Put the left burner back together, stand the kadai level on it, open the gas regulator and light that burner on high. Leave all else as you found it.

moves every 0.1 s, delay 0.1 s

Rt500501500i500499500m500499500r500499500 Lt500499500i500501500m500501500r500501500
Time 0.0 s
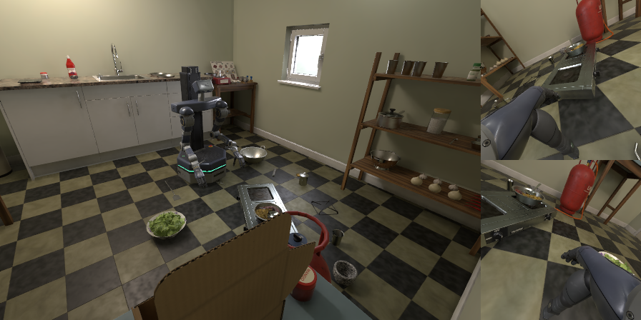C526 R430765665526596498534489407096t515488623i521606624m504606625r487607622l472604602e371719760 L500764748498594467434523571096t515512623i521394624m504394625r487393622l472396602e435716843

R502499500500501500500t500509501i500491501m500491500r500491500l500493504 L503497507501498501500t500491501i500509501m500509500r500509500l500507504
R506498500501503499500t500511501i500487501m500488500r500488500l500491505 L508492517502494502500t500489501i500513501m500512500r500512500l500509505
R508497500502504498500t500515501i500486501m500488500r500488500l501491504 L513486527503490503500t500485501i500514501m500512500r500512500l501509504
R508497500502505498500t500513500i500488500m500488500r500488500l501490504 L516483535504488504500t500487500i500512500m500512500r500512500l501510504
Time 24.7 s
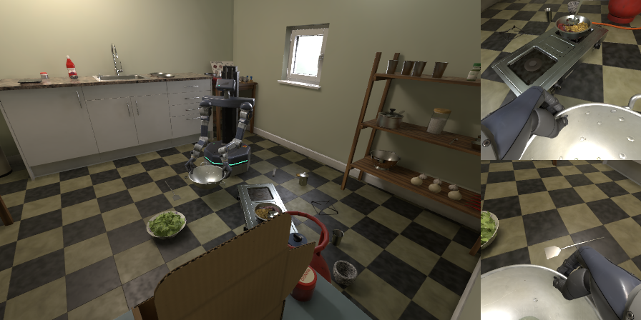C526 R393762697525585453405531506000t516537624i521549625m506547624r488547622l473549610e411720798 L469763681458585468411470535000t515460623i521448625m504450625r488454621l473451610e497717779

R489533506499502500500 L489532500500502501500
R492528504t502542474i497469480 L492528500
R495524502500501501500 L495523500500501500500
R498518501 L498518500
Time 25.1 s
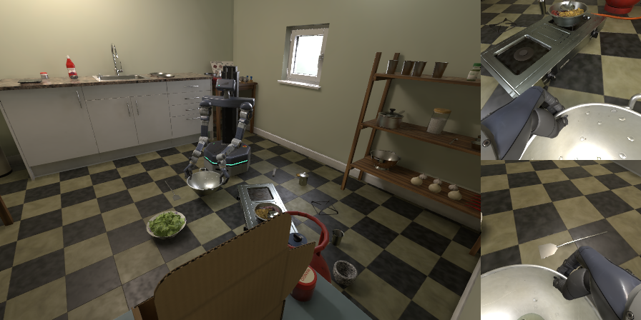C526 R389777699524585452405531508000t516537623i521549625m506547624r488547622l473549610e411720799 L464777681457585469412469537000t515460623i521448625m504450625r488454621l473451610e496715777

R500514501 L500514500
R500511501 L500510500
R500509500 L500509500
R500504500 L501504500
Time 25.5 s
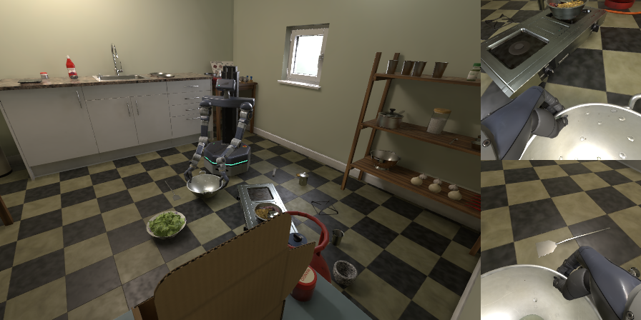C526 R389785699523585452405531509000t516537623i521549625m506547624r488547622l473549610e411720799 L464785681457585469413470538000t515460623i521448625m504450625r488454621l473451610e496715775

hold
L501500501
hold
R500502501t501533484i498476486m499492496 L500501501t503466482i498521489m501512493r500503498
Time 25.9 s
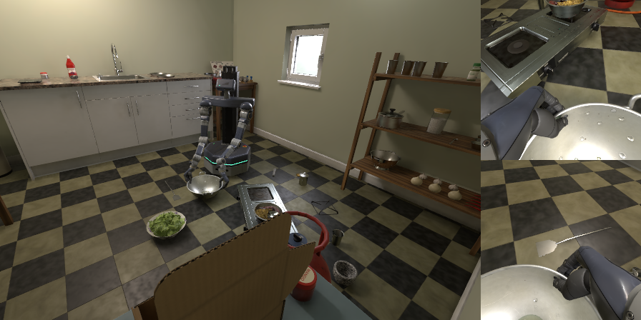C526 R389785699523585452405531509000t516537623i521549625m506547624r488547622l473549610e411720798 L464785680457585469413470538000t516460623i521448625m504450625r488454621l473451610e496715775

Rt500512496i499491496m500497499 Lt501487496i499508497m500504498r500501499
Rt500499500i500501500m501501500r500501500l500501500 Lt500501500i500499500m500499500r500499500l500499500
Rt500498500i500502500m503503500r500503500l500503500 Lt500502500i500498500m501498500r500498500l500497500
R501501501t500498500i500504500m501504500r500504500l500504500 Lt500503499i500497500m500497500r500496500l500496500
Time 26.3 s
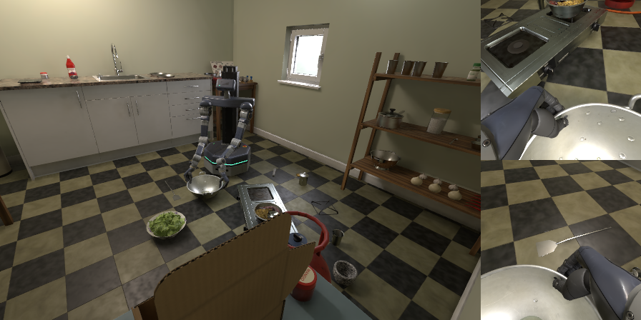C526 R389785699523585452405531509000t516534624i520550625m505547625r488547622l473549610e411720798 L464785680457585469413469538000t516462624i521447625m504449626r488453621l473450610e496715775

Rt499497499i500504500m501505500r500505500l500505500 Lt500503500i500496500m500496500r500495500l500495500
Rt499490499i500515500m500515500r500513500l500514500 Lt500512500i500488500m500485500r500487500l500485500
Rt499481500i500522501m500523501r500523500l499520500 Lt500519501i500481500m501483500r500476501l500479500
Rt499484501i500521501m499519501l500519500 Li500482500m500480500r500480501l499481500
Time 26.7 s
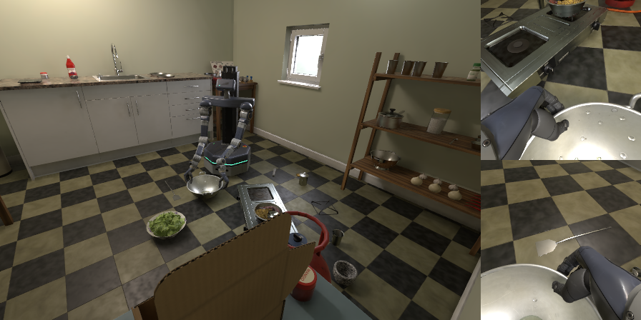C526 R389786699523585452405531509015t515528623i520559625m506558624r488557622l473559610e411720798 L464786681457585469413469538015t516469624i521439625m504440625r488444621l473440610e496715775

Rt500492501i500513500m498515501r500511500 Lt499510500i500488500m500487500l500488500
Rr500508500l500509499 Lr500492500l500492499
Rm499504500
hold
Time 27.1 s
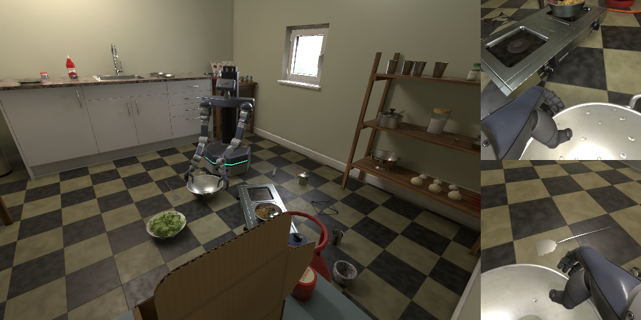C526 R389786699523585452405531509045t515516624i521576625m504576626r487574622l472576609e411720798 L464786681457585469413469538044t515483624i521424625m504423625r487425622l472423609e496715775

Rl500502500 Ll500499500
hold
hold
hold
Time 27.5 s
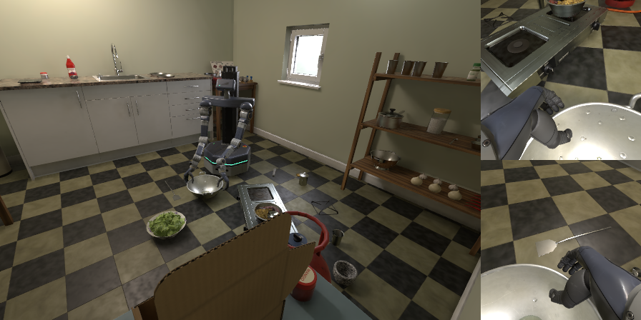C526 R389785699523585452405531509045t515517624i521577625m504577626r487577622l472580609e411720798 L464786681457585469413469538045t515483624i521423625m504423625r487423622l472421609e496715775

hold
L500499499
R500498500
hold
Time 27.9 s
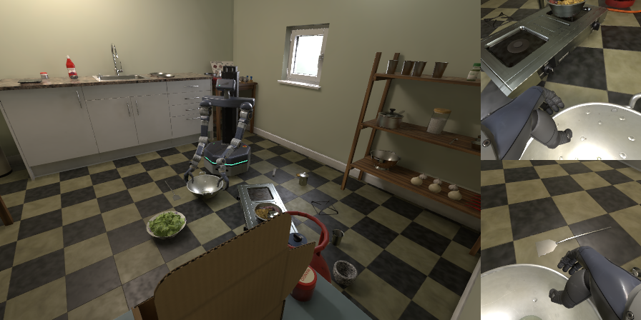C526 R389785699523585452405531509045t515517624i521577625m504577626r487577622l472580609e411720798 L464786680457585469413469538045t515483624i521423625m504423625r487423622l472421609e495714775

hold
hold
R498494501 L501494500
R496488501 L503488500
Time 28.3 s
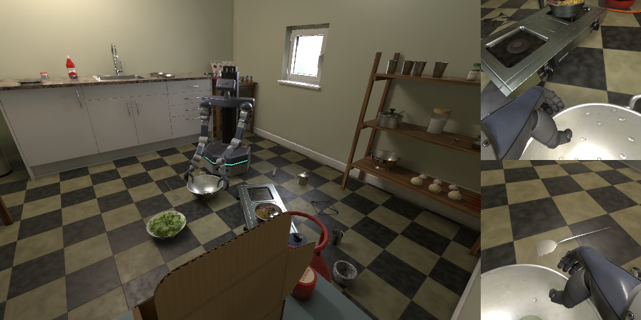C526 R389785699523585452405531509045t515517624i521577625m504577626r487577622l472580609e411720799 L464785680457585469413469538045t515483624i521423625m504423625r487423622l472421609e496715775

R495485501 L504485499
R495483501 L505483499
R494478502 L506478498
R493473502 L508473498
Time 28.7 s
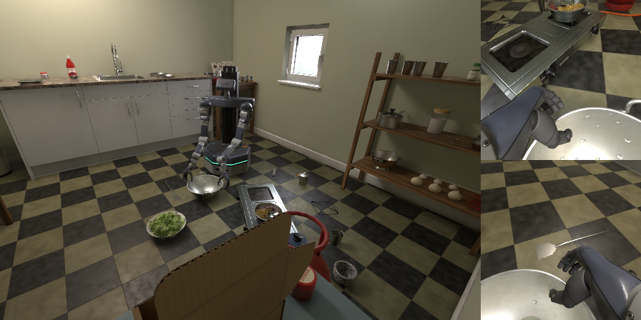C526 R387778700523585452405531509045t515517624i521577625m504577626r487577622l472580609e411720800 L466778680457585469413469538045t515483624i521423625m504423625r487423622l472421609e497716777

R493466502 L508466499
R493462502 L507461499
R494464501 L506463498
R496470501 L504470498
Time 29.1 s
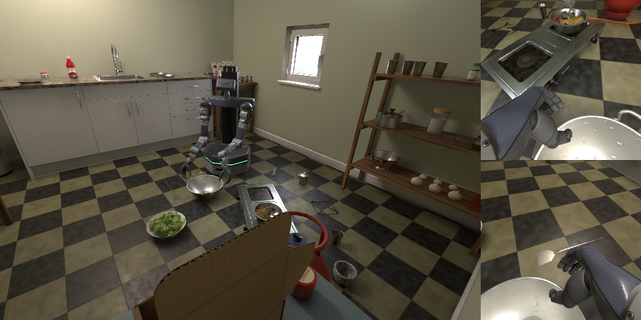C526 R383763701523585452405531509045t515517624i521577625m504577626r488577622l472580609e410720800 L469763679457585469413469538045t515483624i521423625m504423625r487423622l472421609e497716778

R498482500 L502483499
hold
R500499500
L500499500
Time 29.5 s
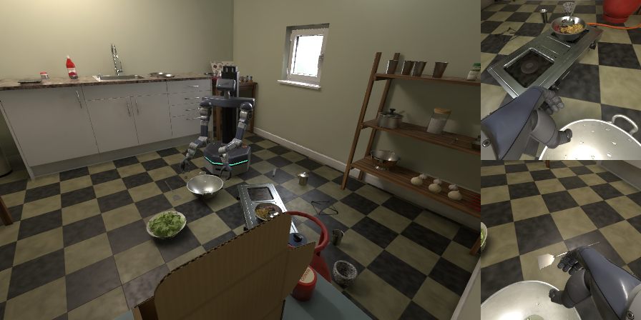C526 R383757701523585452405531509045t515517624i521577625m504577626r488577622l472580609e410720799 L470757679457585469413469538045t515483624i521423625m504423625r487423622l472421609e497716777

R502499501t500505500i500496500m500495500r500495500l500495500 L500499502t500496500i500504500m500505500r500505500l500505500
R510498503501499498500t500513500i500488500m500487500r500487500l500487500 L499498507502500501500t500488500i500512500m500512500r500512500l500513500
R520497507504498496500l500487500 L498497514505500502500t500488500i500512500m500512500r500513500
R530496510506498494500t500512500i500488500m500487500r500487500l501487500 L498496519508500503500t500489500i500512500m500513500r500513500l500512500
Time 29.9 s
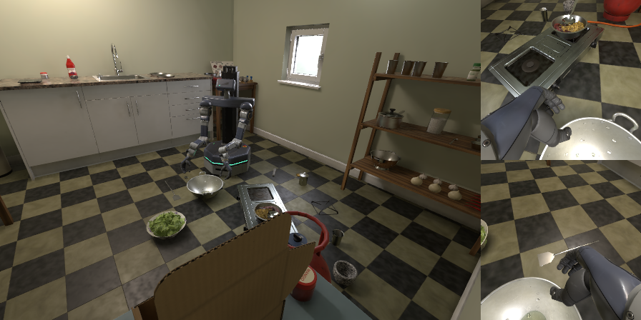C526 R387756702526585455406533508026t515526625i521567625m504567626r487567622l472569609e411720800 L469756682456585472413467537027t515474624i521433626m504433626r487432622l472431609e497717778

R536495512507498493500t500504500i500495500m500494500r500494500l501495500 L497496523510500503500t500492500i500506500m500506500r500506500l500505500
R540495514508497493500t500503500i500495500m500496500r500496500l500496500 L496495526510501503500t500497500i500505500m500505500r500504500l500504500
R542495515509497493500t500500499i500499500 L497495528511501503500t500497500
R543494514509497492500t500508498i500495499m500497499l500499500 L497495528512500504500t500498499i500503499m500502499
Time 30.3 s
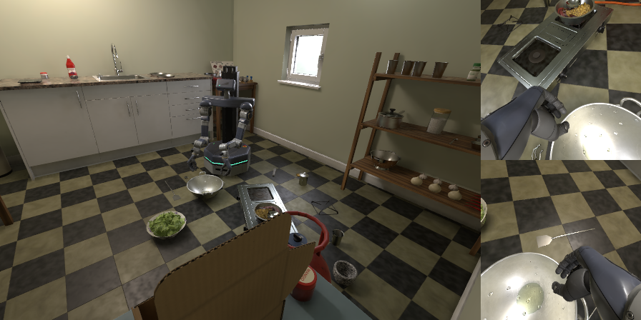C526 R405754709537587466410542509014t515531624i520561625m504560626r487560622l472562609e413720799 L468755694452586486415457531013t515468624i521440626m504440626r487439622l472438609e497717781

R542494514509497492500t500503500i501499500m500499500 L496495528512500504500t501489497i500507498m500504498
R541495514508497492500t500507499i500496499m500498499 L496495527511501503500t500498500i500502500m500501500
R538495513508497492500t501514495i500492497m500496498 L497495524510501503500t501493498i500504499m500502499
R532496511507497494500t500498501i500501501m500501500e501498493 L497496520508500503500t500505502i500496501m500498501
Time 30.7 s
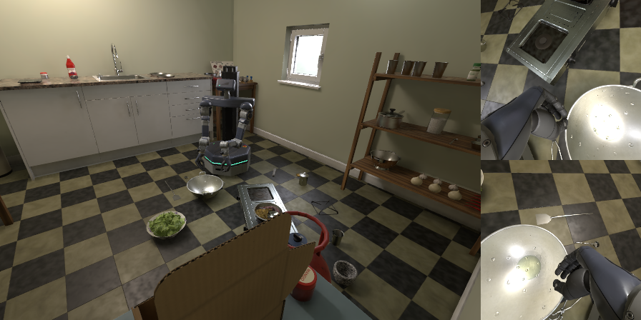C526 R423752715548585479415551511002t516540623i521556624m504557625r487560622l472562609e416719797 L466752706447585500418449524004t515462623i521444625m504442625r487440622l472438609e497718783

R524497508505498495500i500503501 L498497516507500502500
R512498504503499497500 L499498509
R504499501 L499499503
hold
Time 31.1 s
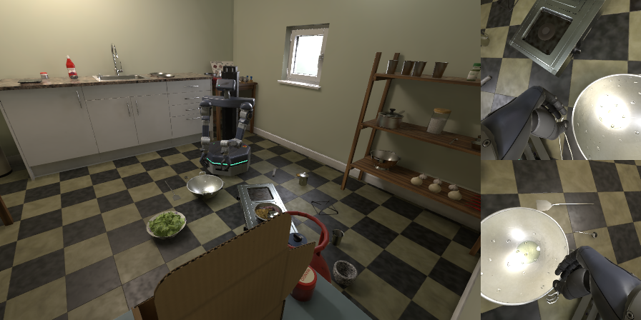C526 R430752717552584484417554512010t515534625i521559625m504559625r487560622l472562609e416719796 L465752711446584505418446520010t515466624i521441625m504441625r487440622l472438609e497718783

hold
hold
B498504502
B494511507
B489519513
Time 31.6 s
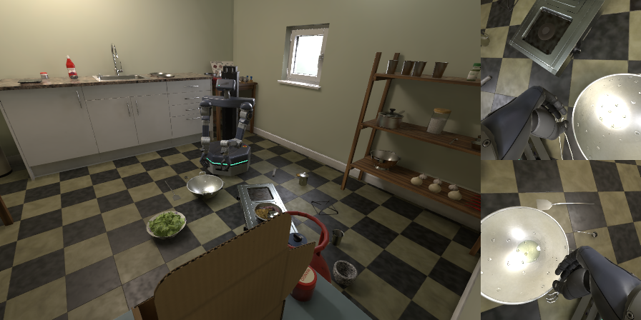C526 R432752718553584484417555512010t515534625i521559625m504559625r487560622l472562609e418719796 L467752711446584505418446520010t515466625i521441625m504441625r487440622l472438609e500718784

B485526518
B481532522
B478538526
B474544530
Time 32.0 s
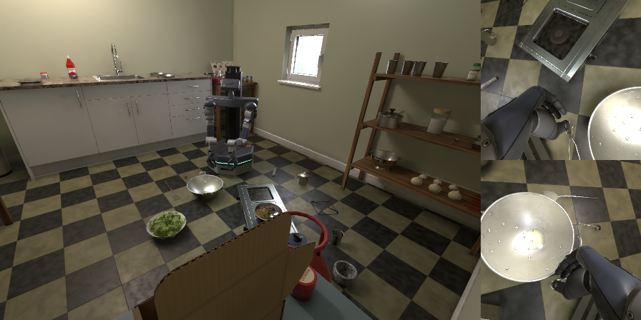C526 R452752720553584488416554507010t515534625i521559625m504559625r487560622l472562609e436719798 L488752716446584502417446515010t515466625i521441625m504441625r487440622l472438609e518718792

B471549533
R500499501 B469552536
B467555538
B465557540
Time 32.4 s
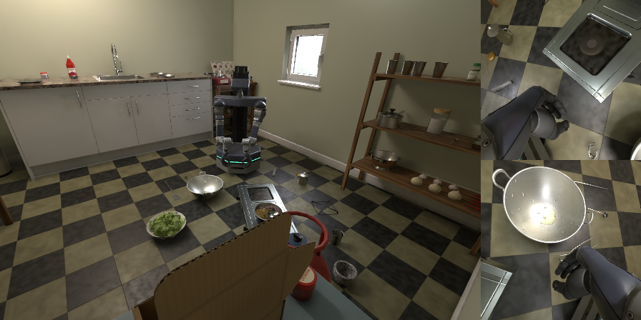C526 R488752728554584493416554498010t515534625i521559625m504559625r487560622l472562609e465719804 L524752727446584496416446506010t515466625i521441625m504441625r487440622l472438609e547718807

B464558540
B465558540
L500499500 B465558540
B466556539
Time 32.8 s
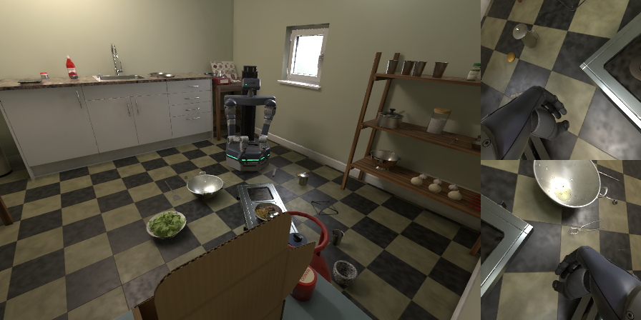C526 R529752742555584500417554488010t515534625i521559625m504559625r487560622l472562609e497719814 L565752746446584489416446496010t515466625i521441625m504441625r487440622l472438609e578718827

B468553537
B471549534
B474545531
B477540527
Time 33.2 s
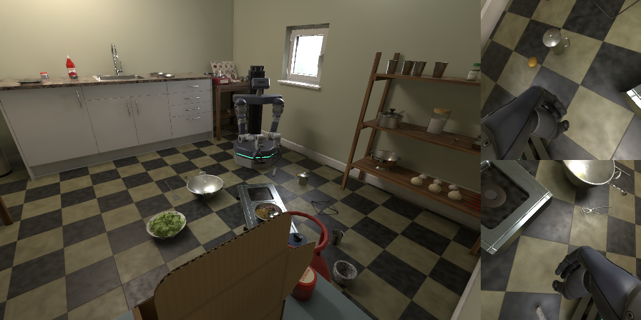C526 R564752759554584506419554478010t515534625i521559625m504559625r487560622l472562609e523719826 L599752766448584484417446486010t515466625i521441625m504441625r487440622l472438609e602718848

B480534523
B484527519
B488520514
B493513509
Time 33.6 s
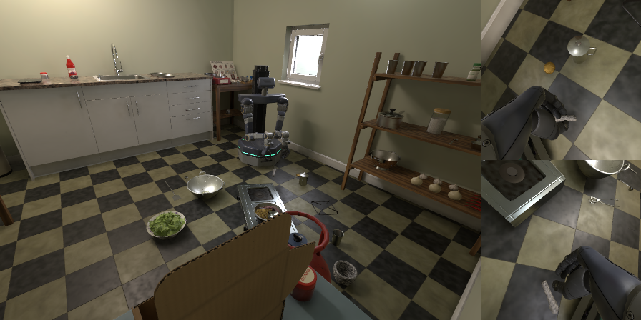C526 R584752771554584510420554473010t515534625i521559625m504559625r487560622l472562609e537719834 L619752781449584480418446481010t515466625i521441625m504441625r487440622l472438609e615718861

B497506504
B501507504
B504518511
B506533520
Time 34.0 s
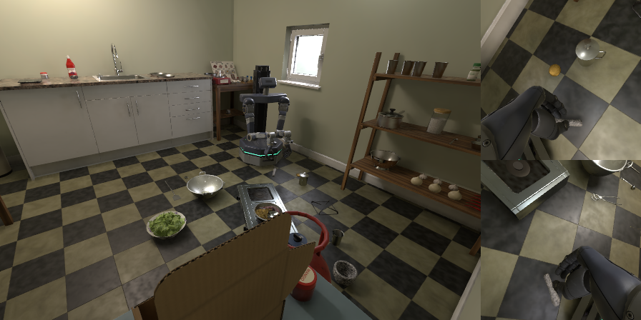C526 R590752773554583511421555472010t515534625i521559625m504559625r487560622l472562609e543719835 L624752783450584479418446479010t515466625i521441625m504441625r487440622l472438609e620718863

B507545527
B508553532
B509557535
B509557535
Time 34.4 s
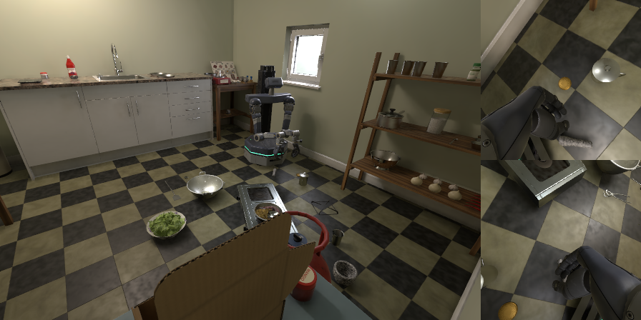C526 R621752778553584516424554465010t515534625i521559625m504559625r487560622l472562609e571719836 L655752792452584475421446472010t515466625i521441625m504441625r487440622l472438609e645718872

B508553533
B507545528
B505533521
B503520512
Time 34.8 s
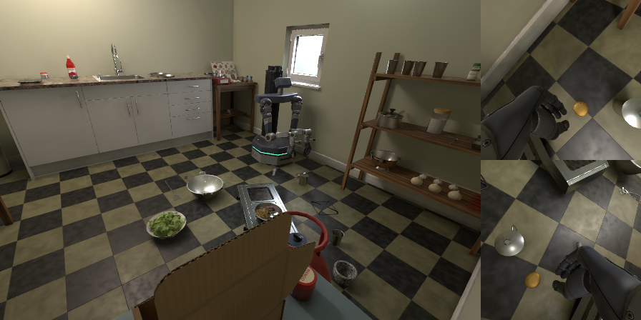C526 R654752787550584520427554458010t515534625i521559625m504559625r487560622l472562609e596719840 L686752804454584470424445465010t515466625i521441625m504441625r487440622l472438609e667718881

hold
hold
R500511499 L500511499 B500500500
R502523498 L502524498
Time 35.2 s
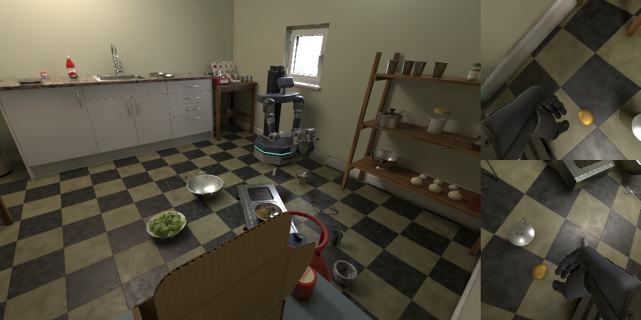C526 R659752789551584521428554457010t515534625i521559625m504559625r487560622l472562609e598719840 L690752805455584470424446464010t515466625i521441625m504441625r487440622l472438609e669718883

R503534497 L503534497
R502540495 L502540495
R502543495 L502544495
R502542495 L503542496
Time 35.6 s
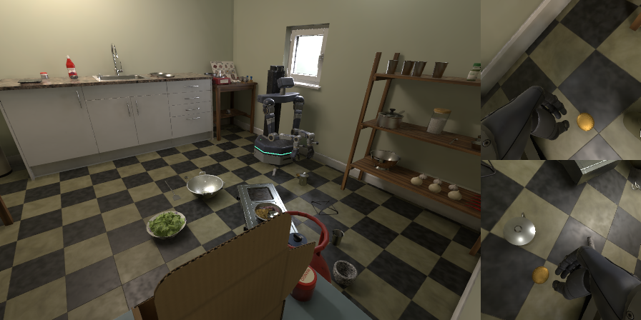C526 R660768787550584521428554457010t515534625i521559625m504559625r487560622l472562609e597720842 L691769804454584470424446464010t515466625i521441625m504441625r487440622l472438609e670719884

R502536496 L502535497
R501527497500501500500 L501527498
R500514499 L501514499
hold
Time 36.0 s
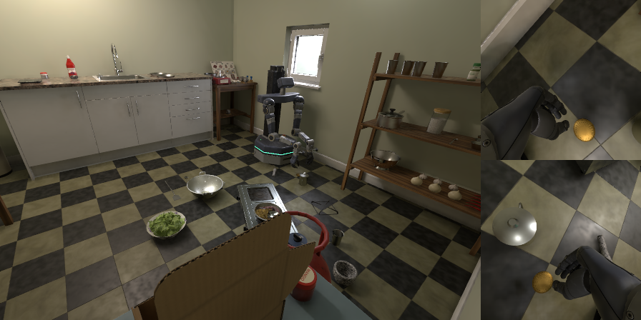C526 R661783786550584522428555458010t515534625i521559625m504559625r487560622l472562609e598719841 L692783803454584470424446464010t515466625i521441625m504441625r487440622l472438609e670718883

L500499500
R500499500
L500500500
R500504500e500505499 L500504500e500504499
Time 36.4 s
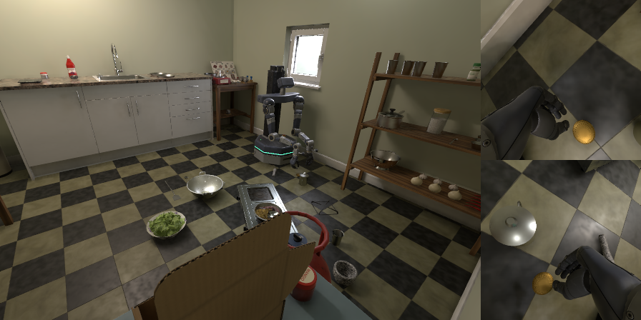C526 R661783786551584521428554457010t515534625i521559625m504559625r487560622l472562609e598719841 L692783802455584470424446464010t515466625i521441625m504441625r487440622l472438609e670718883

R500511500e500512499 L500511500e500511499
R500515500e500516500 L500515500e500516499
R500511500e500514500 L500512500e500513499
R500504500
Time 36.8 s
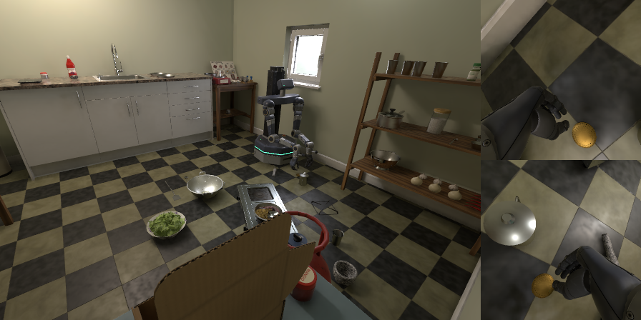C526 R661789785551584521428554457010t515534625i521559625m504559625r487560622l472562609e598725841 L692789802455584470424446464010t515466625i521441625m504441625r487440622l472438609e670724883

hold
hold
hold
hold
R500512500499501500500 L494511496500501500500
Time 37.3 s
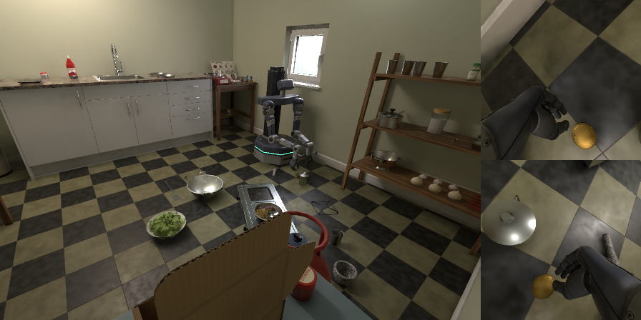C526 R661789785551584521428554457010t515534625i521559625m504559625r487560622l472562609e598725841 L692789802455584470424446464010t515466625i521441625m504441625r487440622l472438609e670724883

R501524499499502500500 L489522491500502500500
R502530500 L487527489500502500500
R502529500499502500500 L487527490
R503525501 L489525492499501500500
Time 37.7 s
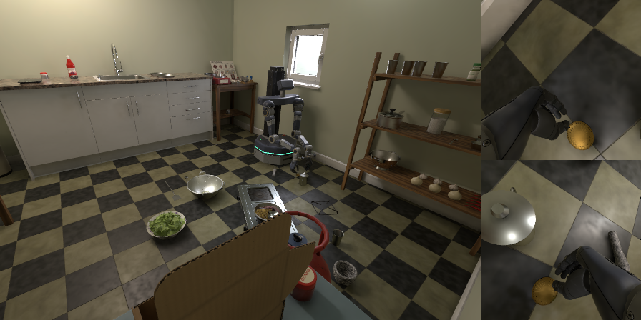C526 R662800785551584520427554459010t515534625i521559625m504559625r487560622l472562609e600724839 L688799799454584471424446465010t515466625i521441625m504441625r487440622l472438609e670722877

R504519502 L492521495
R503515502 L495516497
R503511501 L497512498
R502506501 L498506499
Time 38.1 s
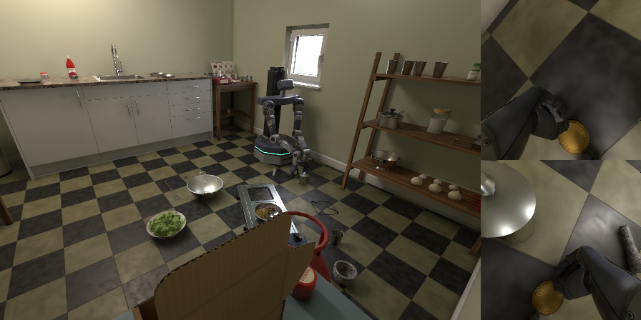C526 R663808786551584519426554459010t515534625i521559625m504559625r487560622l472562609e603722837 L684808796453583471423445466010t515466625i521441625m504441625r487440622l472438609e671719873

R500502501 L499502500
hold
L499501501500500500500m500498501
hold
Rm500503501 Lm500497500
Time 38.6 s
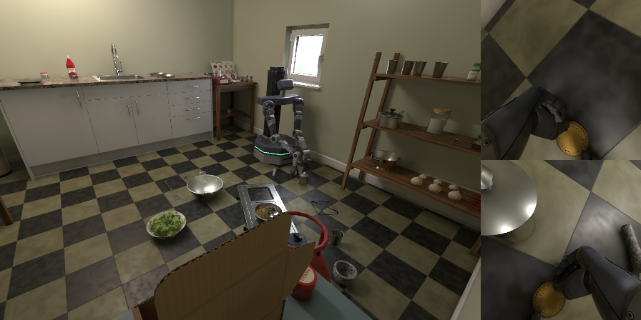C526 R663809786551584518426553459009t515534625i521559625m504557624r487560622l472562609e604722837 L684809796454584471423446466010t515466625i521441625m504442624r487440622l472438609e671719872

Lm500495500
Rm500504502 Lm500492500
Lm500490501
Lm500489502
Rm499505502 Lm499488504
Lm499488506
Lm499490505
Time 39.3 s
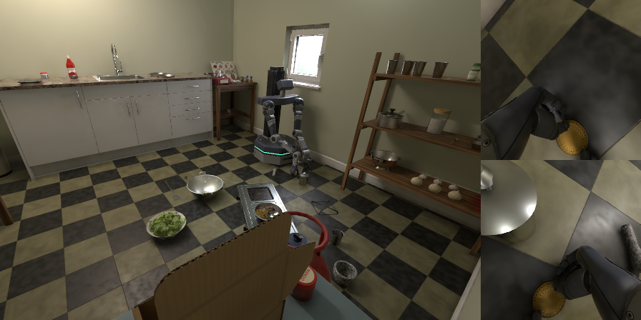C526 R663809786551584518426553459010t515534625i521559625m504558625r487560622l472562609e604722837 L684809796454584471423446466011t515466625i521441625m504440623r487440622l472438609e671719872

Lm500492505
hold
Rm500505501 Lm501494504
Lm501494502
Rm500505502 Lm501494501
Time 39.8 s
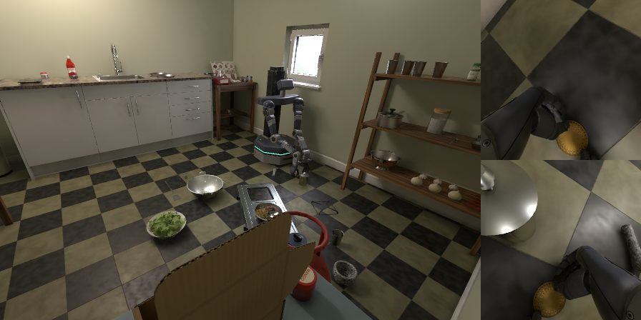C526 R663809786551584518426553459010t515534625i521559625m504558625r487560622l472562609e604722837 L684809796454584471423446466011t515466625i521441625m504441626r487440622l472438609e671719872

Rm500504500 Lm500493500
Rm500506500 Lm500492499
Rm500508500 Lm499491499
Rm499511501 Lm498491501
Rm499513503 Lm498490503
Rm498515506 Lm498492505
Rm499513505 Lm499495505
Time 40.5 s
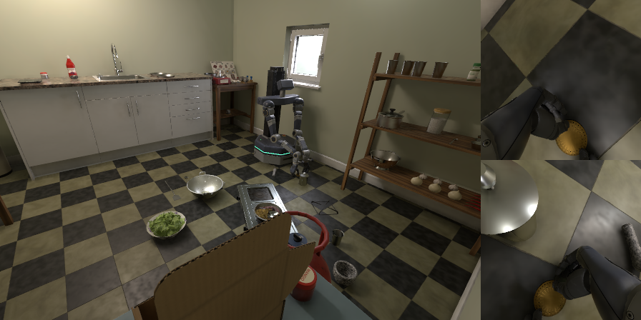C526 R664808786551584518426554459011t515534625i521559625m504561623r487560622l472562609e604722837 L684808796454584471423446466011t515466625i521441625m503439623r487440622l472438609e671719872

Rm499511505 Lm500498504
Rm500510505 Lm501499504
Rm501508504 Lm502499502
Rm501508504 Lm502498501
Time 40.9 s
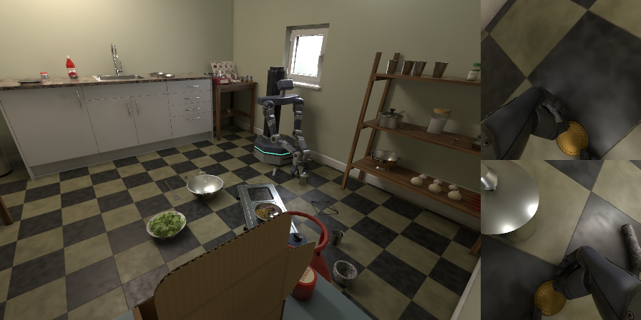C526 R664808786551584518426554459011t515534625i521559625m504561626r487560622l472562609e604722837 L684809796454584471423446466010t515466625i521441625m504441626r487440622l472438609e671719872

Rm501508503 Lm502496499
Lm501494498
R500503502m500510502 L498501499m499492498
R503504504m500511501 L495502498m497491499
R506506506m499512500 L492504498m496491502
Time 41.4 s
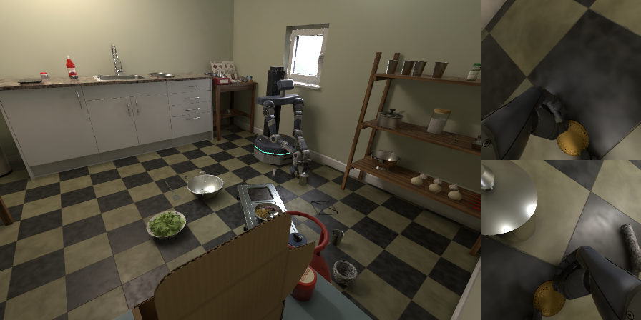C526 R664808786551584518426553459011t515534625i521559625m504561625r487560622l472562609e604722837 L684809796454584471423446466011t515466625i521441625m505440622r487440622l472438609e671719872

R507506507m498511500 L491505499m495493505
R507507507m498507501 L490506500m498502503
R507508508m499501503 L488507501m501510501
R508508509m500490501 L489507500m503510501
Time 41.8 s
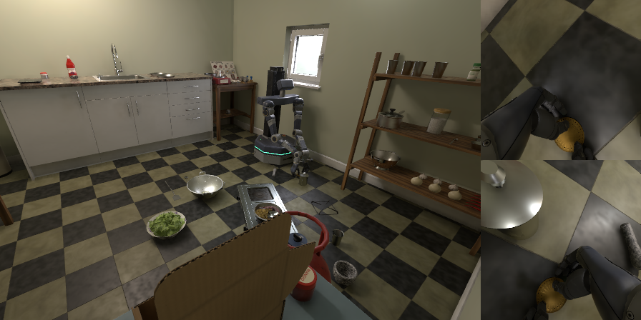C526 R666808786549585517425552458015t515534625i521559625m503568623r487560622l472562609e606721836 L682808794455584471422447466012t515466625i521441625m501438624r487440622l472438609e671718870

R506509508502500497500m501490501 L492505500m504510500
Rm501493500r500499500 Lm503505502
R505507507 Li500498501m503501501
Li500496502m502497501
